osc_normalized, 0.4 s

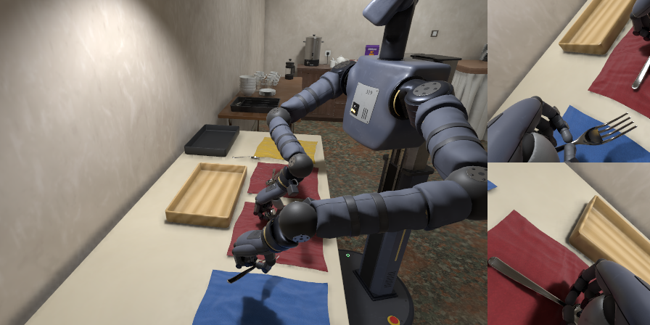R 470 128 821, -8 3 -100, 92 -37 -8, 0, tips 18 37 106, 19 52 108, 7 45 64, -10 42 58, -22 41 52. L 573 377 883, 0 0 -100, -69 72 0, 0, tips 19 -36 106, 19 -53 108, 7 -44 64, -10 -42 57, -22 -41 52. Base. Camera 685 865 1409, -16 -88 -44, -98 18 -1

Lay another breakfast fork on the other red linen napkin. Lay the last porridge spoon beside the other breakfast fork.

[-0.001, 0.002, -0.034, 0.000, 0.000, 0.000, 0.99, 0.000, 0.000, 0.000, 0.000, 0.000, 0.000, 0.000, 0.000, 0.000, 0.000, 0.000, 0.000, 0.000, 0.000, 0.000, 0.000, 0.000, 0.000, 0.000, 0.000, 0.000, 0.99, 0.000, 0.000, 0.000, 0.000, 0.000, 0.000, 0.000, 0.000, 0.000, 0.000, 0.000, 0.000, 0.000, 0.000, 0.000, 0.000, 0.000, 0.000]
